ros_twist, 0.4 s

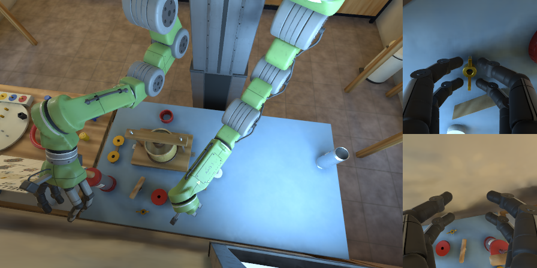R 608 -344 360, 70 -11 -71, -16 -99 0, 49, tips 19 -33 146, 18 33 146, -18 32 146, -18 -33 146. L 532 -56 21, 0 0 -100, -44 -90 0, 20, tips 18 18 147, 18 -18 147, -18 -17 147, -18 18 147. Base. Camera 595 8 909, -40 -6 -91, -14 99 0

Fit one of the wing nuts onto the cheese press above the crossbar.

right_twist: {linear: {x: 0.000, y: 0.000, z: 0.000}, angular: {x: 0.00, y: 0.00, z: 0.00}}
right_gripper: {position: 0.049}
right_thumb: {thumb_x: 0.000, thumb_y: 0.000, thumb_z: 0.000}
right_index: {index_x: 0.000, index_y: 0.000, index_z: 0.000}
right_middle: {middle_x: 0.000, middle_y: 0.000, middle_z: 0.000}
right_ring: {ring_x: 0.000, ring_y: 0.000, ring_z: 0.000}
left_twist: {linear: {x: 0.000, y: 0.000, z: -0.003}, angular: {x: 0.00, y: 0.00, z: 0.00}}
left_gripper: {position: 0.008}
left_thumb: {thumb_x: 0.000, thumb_y: -0.016, thumb_z: 0.000}
left_index: {index_x: 0.000, index_y: 0.015, index_z: -0.001}
left_middle: {middle_x: 0.000, middle_y: 0.016, middle_z: -0.001}
left_ring: {ring_x: 0.000, ring_y: -0.017, ring_z: -0.001}
cmd_vel: {linear: {x: 0.000, y: 0.000}, angular: {z: 0.000}}
